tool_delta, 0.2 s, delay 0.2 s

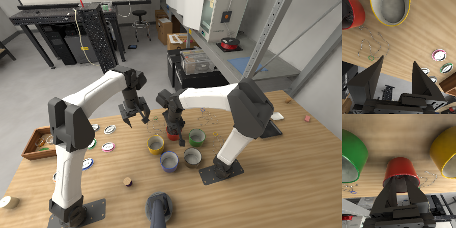R 21 601 399, -9 96 25, -93 1 -37, 23. L -154 533 406, -1 100 1, -90 -1 -44, 75. Camera 643, 0 75 66, 100 0 0

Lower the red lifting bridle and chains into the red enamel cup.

R499501500500500500490 L500500500
